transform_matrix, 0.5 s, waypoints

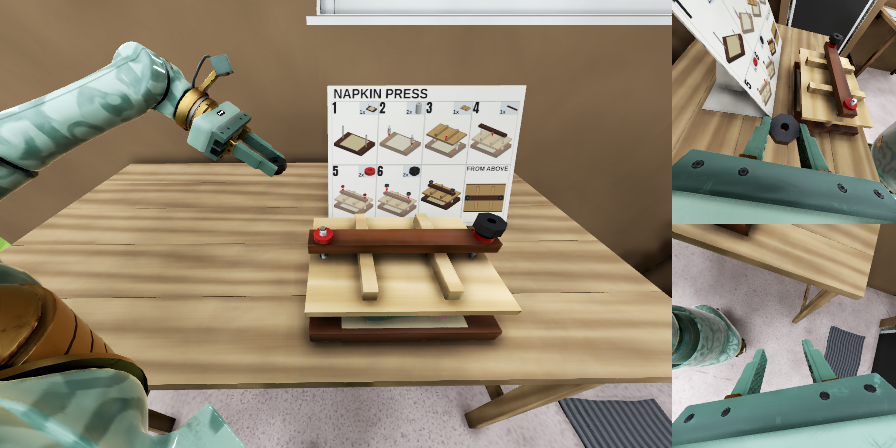R 363 -341 148, 34 25 -91, 87 -45 20, 50. L 485 361 170, 40 -69 -61, -86 -50 1, 36. Base. Head 34 41. Camera 233 48 357, 62 43 -66, 57 -82 0
right matrix: 0.355 0.872 0.337 0.363 0.859 -0.446 0.251 -0.341 0.369 0.201 -0.907 0.148; gripper: 0.050
left matrix: 0.309 -0.865 0.396 0.485 -0.523 -0.502 -0.689 0.361 0.795 0.005 -0.607 0.170; gripper: 0.036
base: 0.000 0.000 0.000
head: 0.601 0.720

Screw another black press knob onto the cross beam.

right matrix: 0.354 0.872 0.338 0.363 0.859 -0.446 0.251 -0.341 0.369 0.201 -0.907 0.148
left matrix: 0.204 -0.945 0.257 0.430 -0.571 -0.328 -0.753 0.253 0.795 0.006 -0.606 0.171; gripper: 0.026
head: 0.598 0.721
